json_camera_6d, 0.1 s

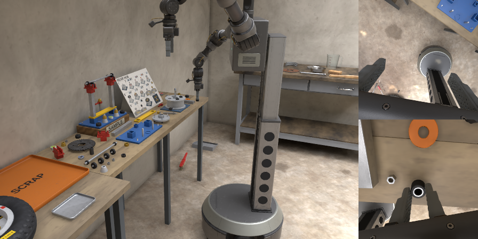R 149 -178 2629, 0 94 35, 12 -35 93, 24. L -46 -329 1577, 0 94 35, 10 -35 93, 110. Base. Camera 785, 0 -94 -35
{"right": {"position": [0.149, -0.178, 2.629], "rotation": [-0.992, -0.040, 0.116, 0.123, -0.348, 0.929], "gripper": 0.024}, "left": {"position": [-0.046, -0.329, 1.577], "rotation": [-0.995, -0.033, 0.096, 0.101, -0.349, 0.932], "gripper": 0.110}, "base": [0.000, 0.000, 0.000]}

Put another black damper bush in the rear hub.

{"right": {"position": [0.149, -0.207, 2.619], "rotation": [-0.992, -0.040, 0.116, 0.123, -0.348, 0.929], "gripper": 0.000}, "left": {"position": [-0.046, -0.329, 1.577], "rotation": [-0.995, -0.032, 0.096, 0.101, -0.349, 0.932], "gripper": 0.110}, "base": [0.000, 0.000, 0.000]}
